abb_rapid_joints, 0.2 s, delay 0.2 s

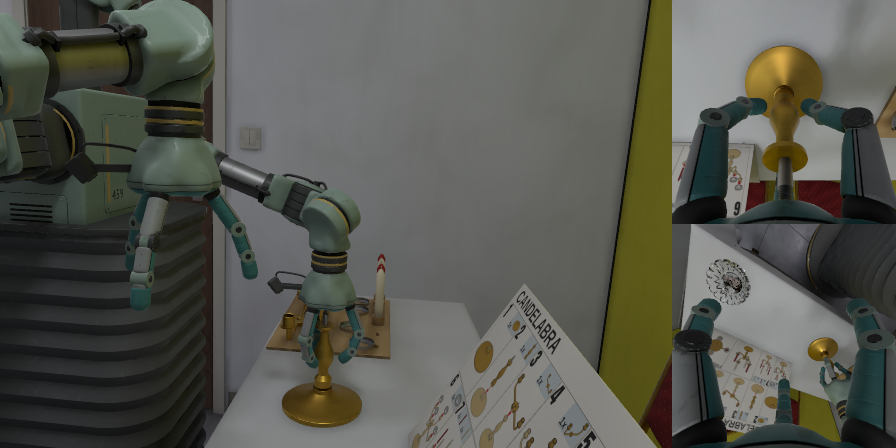R joints 101 72 -79 133 -119 130 106, 329 -329 309, 0 0 -100, 0 100 0, 142, tips 0 -82 147, 71 41 147, -71 41 147. L joints 69 6 -80 88 -151 119 159, 467 -41 98, -1 1 -100, -50 86 1, 45, tips 0 30 146, 26 -15 146, -27 -16 146. Torso joints 365. Base. Camera 551 -845 464, -9 98 -17, 99 10 4
T_ROB_R: MoveAbsJ [101.4,71.7,-78.9,132.6,-119.3,130.1,106.4], vmax, fine, tool0;
T_ROB_R: g_MoveTo 142.1;
T_ROB_R: Set_thumb [0.0,-81.8,146.7];
T_ROB_R: Set_index [70.7,40.8,146.7];
T_ROB_R: Set_middle [-70.7,40.8,146.7];
T_ROB_L: MoveAbsJ [69.3,6.2,-80.0,88.4,-151.4,119.5,158.8], vmax, fine, tool0;
T_ROB_L: g_MoveTo 45.3;
T_ROB_L: Set_thumb [0.0,30.3,146.2];
T_ROB_L: Set_index [26.4,-15.3,146.4];
T_ROB_L: Set_middle [-26.9,-15.5,146.1];
Set_torso [364.8];
Set_base [0.0,0.0,0.0];

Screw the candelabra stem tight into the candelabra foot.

T_ROB_L: MoveAbsJ [69.4,6.2,-80.1,88.4,-151.3,119.5,158.7], vmax, fine, tool0;
T_ROB_L: g_MoveTo 40.0;
T_ROB_L: Set_thumb [0.0,26.3,146.2];
T_ROB_L: Set_index [22.4,-13.3,146.4];
T_ROB_L: Set_middle [-23.9,-13.5,146.1];
Set_base [0.1,-0.1,0.0];
